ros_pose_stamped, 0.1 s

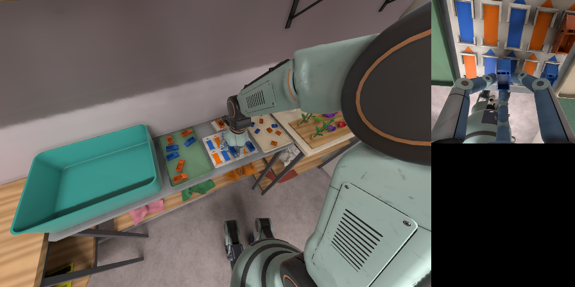R 378 110 50, 1 1 -100, -8 -100 -1, 26, tips 0 -20 147, 18 11 147, -18 11 147. Camera 50 206 592, 56 -3 -83, -6 -100 0
pose: {position: {x: 0.3782, y: 0.1102, z: 0.0501}, orientation: {x: -0.999, y: 0.041, z: -0.004, w: 0.006}}
gripper: {position: 0.0255}
thumb: {thumb_x: 0.0000, thumb_y: -0.0201, thumb_z: 0.1466}
index: {index_x: 0.0183, index_y: 0.0111, index_z: 0.1469}
middle: {middle_x: -0.0179, middle_y: 0.0106, middle_z: 0.1465}

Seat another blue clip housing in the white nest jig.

pose: {position: {x: 0.3755, y: 0.0983, z: 0.0451}, orientation: {x: -0.996, y: 0.084, z: -0.004, w: 0.001}}
gripper: {position: 0.0108}
thumb: {thumb_x: 0.0000, thumb_y: -0.0149, thumb_z: 0.1446}
index: {index_x: 0.0123, index_y: 0.0069, index_z: 0.1445}
middle: {middle_x: -0.0128, middle_y: 0.0080, middle_z: 0.1443}
